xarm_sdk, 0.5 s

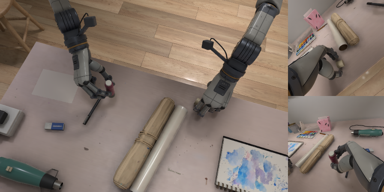R 528 -3 860, 2 72 -69, 100 -4 -1, 19, tips 15 30 125, 24 63 125, 6 64 125, -10 43 56, -22 42 51. L 449 294 778, -2 -9 -100, -98 21 0, 44, tips 15 -17 125, 24 -76 125, 6 -77 125, -10 -40 66, -21 -39 59. Camera 794 177 1511, -39 -10 -92, -29 96 2
right.set_servo_cartesian([528.3, -2.7, 860.2, -179.5, -46.1, 87.5])
right.set_gripper_position(166)
right.move_thumb(15.3, 29.7, 124.5)
right.move_index(23.5, 63.3, 125.3)
right.move_middle(5.9, 63.5, 125.2)
right.move_ring(-9.8, 43.1, 55.6)
right.move_little(-22.0, 42.0, 50.9)
left.set_servo_cartesian([449.3, 293.8, 777.7, -179.9, -5.4, -102.2])
left.set_gripper_position(393)
left.move_thumb(15.1, -17.0, 124.6)
left.move_index(23.9, -76.2, 125.3)
left.move_middle(5.9, -76.7, 125.3)
left.move_ring(-9.7, -40.2, 66.0)
left.move_little(-21.0, -39.3, 59.2)

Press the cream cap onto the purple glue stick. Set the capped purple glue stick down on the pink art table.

right.set_servo_cartesian([528.4, -2.7, 860.4, -179.5, -46.1, 87.5])
right.set_gripper_position(34)
right.move_thumb(16.2, 43.5, 120.6)
right.move_index(22.7, 56.9, 123.6)
right.move_middle(5.8, 58.1, 123.1)
right.move_ring(-10.0, 42.6, 56.1)
right.move_little(-21.6, 42.1, 51.1)
left.set_servo_cartesian([448.5, 289.5, 777.5, -180.1, 15.2, -105.1])
left.set_gripper_position(395)
left.move_thumb(15.2, -16.6, 124.5)
left.move_index(23.8, -76.3, 125.3)
left.move_middle(5.8, -76.7, 125.2)
left.move_ring(-9.8, -40.2, 65.3)
left.move_little(-21.1, -39.3, 58.9)
